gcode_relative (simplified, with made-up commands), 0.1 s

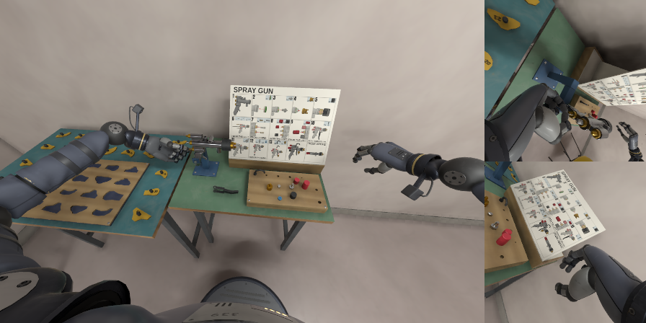R 546 -362 972, 41 1 -91, 72 61 33, 30, tips 15 24 125, 24 69 126, 6 69 125, -10 40 66, -22 39 59. L 527 253 987, -7 -100 -7, -50 -2 87, 0, tips 17 -40 107, 19 -52 108, 7 -43 74, -10 -40 66, -21 -39 59. Base. Camera 128 10 1393, 67 8 -74, 12 -99 0

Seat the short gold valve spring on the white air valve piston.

T1 G91 G1 X0.0 Y0.0 Z0.0 A0.0 B0.0 C0.0 S30.0
T2 G91 G1 X-0.5 Y-2.1 Z-0.9
T2 M100 (middle) 0.0 0.0 -1.0
T2 M100 (ring) 0.0 1.0 -1.0
T2 M100 (little) -0.2 0.4 -2.8
